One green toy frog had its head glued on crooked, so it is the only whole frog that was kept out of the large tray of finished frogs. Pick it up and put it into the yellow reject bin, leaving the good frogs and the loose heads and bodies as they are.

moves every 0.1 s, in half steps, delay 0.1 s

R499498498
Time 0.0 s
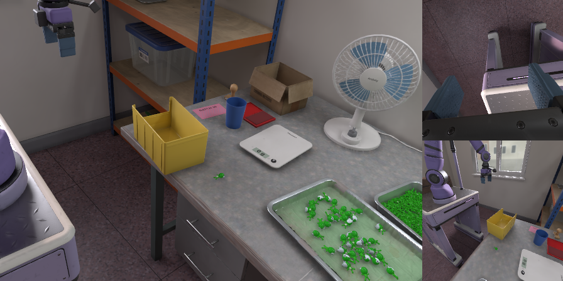C535 R404605492500600500563500422094e396477423

R511504494
R531512492500502500500
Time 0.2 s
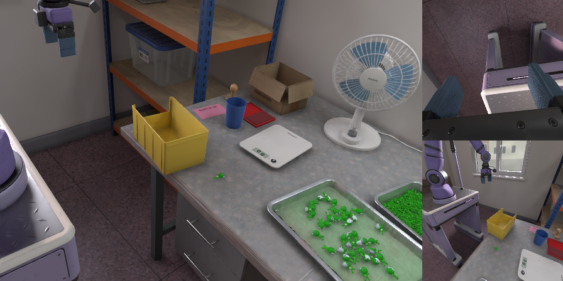C535 R406605492500600500563500422094e396477423

R555522487500504500500
R572530483500506500494
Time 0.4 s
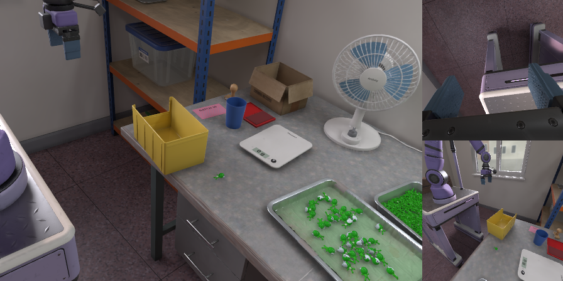C535 R411607491499600500562500421094e398477425

R586536479500508500500
R594538479501508497493
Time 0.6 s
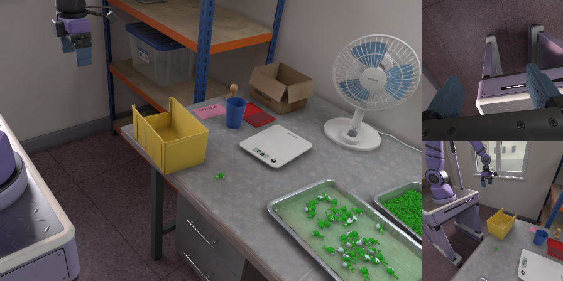C535 R418610489499600499560500420088e400478427

R600540477499506498500
R600540477500506500494
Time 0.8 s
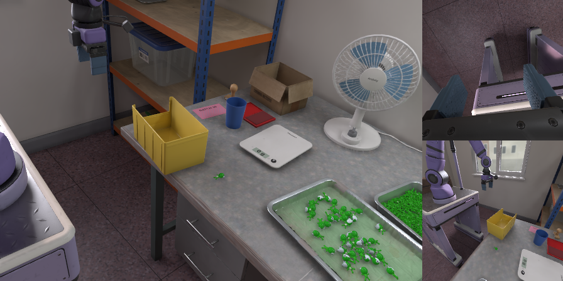C535 R431616486500600499558500418082e407481432

R598542479500508500500
R598542477499508498494
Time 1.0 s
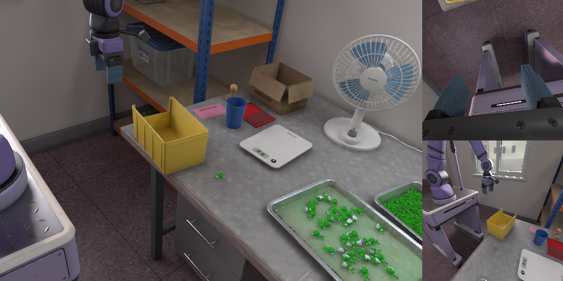C535 R442621484499600500555500417076e413483436

R598540477501508497500
R600540477502508499494
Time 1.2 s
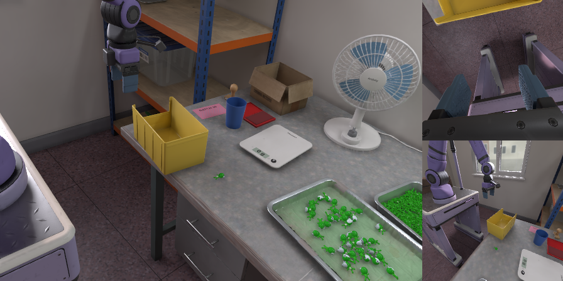C535 R450624483499600499554500416070e417485437

R600540477500508500500
R600540479499508498494
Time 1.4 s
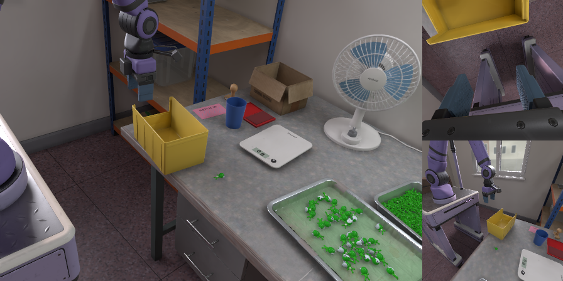C535 R462629481499600500551501414064e425488440

R598540479499506498500
R598540477499506498494
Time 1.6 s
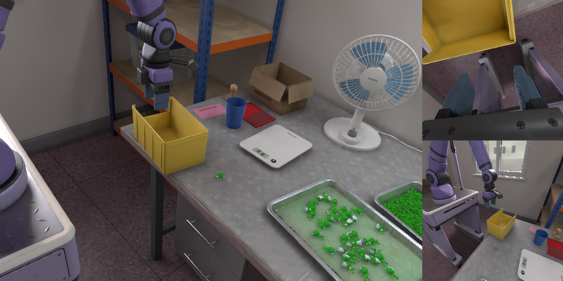C535 R475635478499600500548500412058e436494442

R600542477500508500500
R598540479500508500500
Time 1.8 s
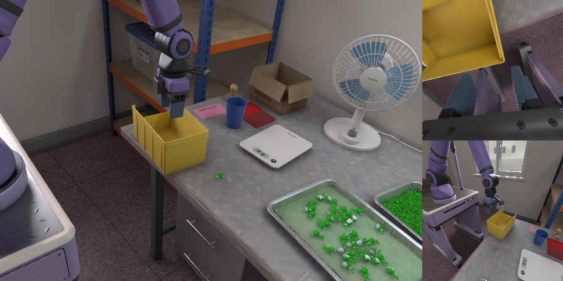C535 R486639476499600500546500411052e445499443

R598540479499508498500
R596540480501506497500
